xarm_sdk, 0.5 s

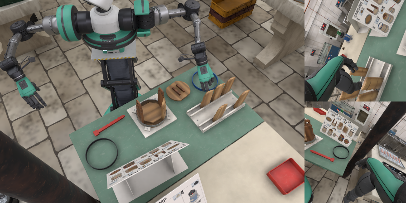R 371 -369 300, -7 15 -99, 91 42 0, 96, tips 15 -12 123, 21 106 124, 4 106 125, -13 107 122, -28 104 102. L 334 522 258, -4 28 -96, -100 -4 3, 36, tips 15 -21 125, 24 -72 126, 6 -72 125, -10 -40 66, -21 -39 60. Base. Camera 1087 218 1287, -54 0 -84, 6 100 -3
right.set_servo_cartesian([370.9, -369.3, 299.7, 179.8, -9.7, 115.1])
right.set_gripper_position(850)
right.move_thumb(14.9, -12.1, 123.1)
right.move_index(21.1, 105.7, 124.2)
right.move_middle(4.0, 106.3, 125.3)
right.move_ring(-12.5, 106.7, 121.6)
right.move_little(-28.2, 104.4, 102.2)
left.set_servo_cartesian([334.3, 522.2, 258.2, 177.9, 16.2, -88.6])
left.set_gripper_position(318)
left.move_thumb(15.2, -21.2, 124.9)
left.move_index(23.5, -72.2, 125.7)
left.move_middle(6.0, -72.2, 125.2)
left.move_ring(-10.0, -40.3, 66.2)
left.move_little(-21.1, -38.9, 59.8)
base.move(0.0, 0.0, 0.0)

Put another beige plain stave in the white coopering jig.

right.set_servo_cartesian([371.2, -369.1, 299.7, 179.8, -9.7, 115.1])
right.move_thumb(14.9, -12.0, 123.1)
left.set_servo_cartesian([323.7, 563.5, 208.6, 177.4, 21.0, -62.0])
left.set_gripper_position(317)
left.move_thumb(15.3, -21.2, 124.9)
left.move_ring(-10.1, -40.4, 65.9)
left.move_little(-21.2, -39.2, 59.5)
base.move(0.0, -0.1, 0.0)
